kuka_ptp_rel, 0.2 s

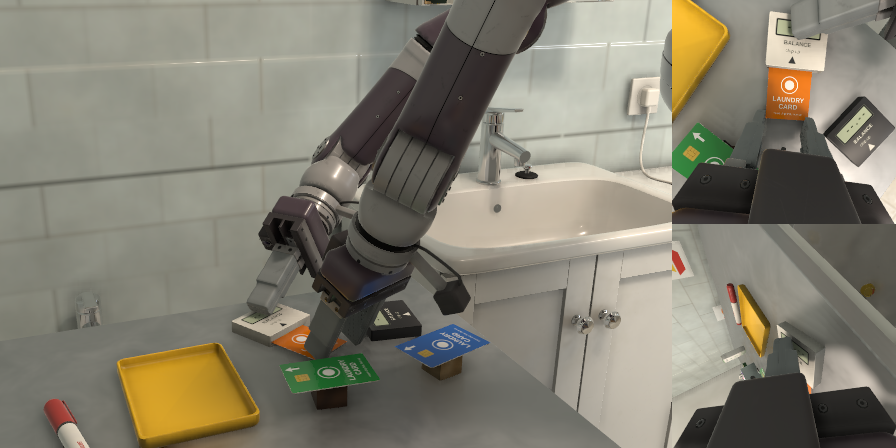R joints -16 87 30 23 89 46 -42, 595 126 909, 21 81 -54, -12 -53 -84, 0. L joints 6 26 96 34 82 14 -113, 493 182 905, 37 -20 -91, -47 -88 0, 45. Torso joints 895. Camera 307 904 1296, 24 -91 -33, -97 -25 1

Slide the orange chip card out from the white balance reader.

R: PTP_REL {A1 -0.01, A2 0.06, A3 -0.07, A4 -0.01, A5 -0.03, A6 -0.01, A7 0.05}
L: PTP_REL {A1 -1.19, A2 0.66, A3 -4.71, A4 4.15, A5 -1.64, A6 -0.96, A7 3.41}
